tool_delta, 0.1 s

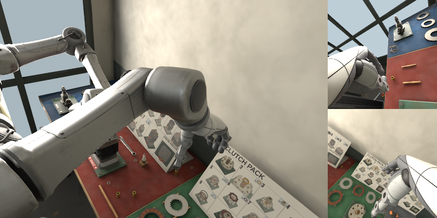R 119 383 378, 0 100 0, 81 0 59, 104, tips 9 -10 133, 25 112 135, 7 113 135, -11 113 131. L -325 740 869, -3 100 2, 87 3 -49, 1, tips 18 -39 122, 19 -63 124, 7 -48 70, -11 -46 62. Base. Camera 1757, 6 58 82, 99 -11 0

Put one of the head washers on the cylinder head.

R500500500500500500500 L493538473499499503499t500495498i500504498m500500500r500500500 B500500500
